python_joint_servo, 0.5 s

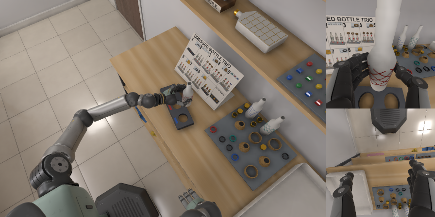R joints 144 31 -123 116 -69 39 79, 458 -159 312, 0 0 -100, 0 100 0, 126, tips 0 -75 145, 23 74 147, 0 74 147, -23 74 147. L joints 31 49 -23 97 -27 -28 153, 764 326 211, 92 -19 -34, -20 -98 -1, 52, tips 0 36 145, 23 -32 146, 0 -34 146, -23 -33 146. Torso joints 688. Base. Camera 389 -69 1155, 21 38 -90, 85 -53 -3
right.servo_j([2.509, 0.537, -2.145, 2.021, -1.201, 0.687, 1.381])
right.gripper.move(0.126)
right.move_thumb(0.000, -0.075, 0.145)
right.move_index(0.023, 0.074, 0.147)
right.move_middle(0.000, 0.074, 0.147)
right.move_ring(-0.023, 0.074, 0.147)
left.servo_j([0.548, 0.854, -0.405, 1.692, -0.473, -0.482, 2.670])
left.gripper.move(0.052)
left.move_thumb(0.000, 0.036, 0.145)
left.move_index(0.023, -0.032, 0.146)
left.move_middle(0.000, -0.034, 0.146)
left.move_ring(-0.023, -0.033, 0.146)
torso.move(0.688)
base.move(0.000, 0.000, 0.000)

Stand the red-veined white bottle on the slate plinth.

right.servo_j([2.508, 0.537, -2.146, 2.021, -1.200, 0.685, 1.380])
left.servo_j([0.341, 0.950, -0.365, 1.676, -0.322, -0.318, 2.625])
left.gripper.move(0.037)
left.move_thumb(0.000, 0.011, 0.138)
left.move_index(0.023, -0.019, 0.143)
left.move_middle(0.000, -0.020, 0.143)
left.move_ring(-0.023, -0.019, 0.144)
